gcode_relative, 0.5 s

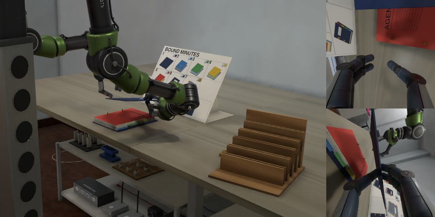R 474 -189 116, 43 90 3, 13 -9 99, 0, tips 0 -8 144, 12 5 146, -12 6 146. L 569 39 104, 48 -16 -86, -82 27 -50, 29, tips 0 24 145, 12 -23 147, -12 -23 147. Base. Camera -968 -1007 565, 85 44 -28, 47 -88 2

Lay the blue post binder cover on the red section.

T1 G91 G1 X2.1 Y27.7 Z-21.5 A-2.1 B-3.9 C4.2 S0.0
T2 G91 G1 X0.0 Y0.3 Z0.0 A0.0 B0.0 C0.0 S29.6
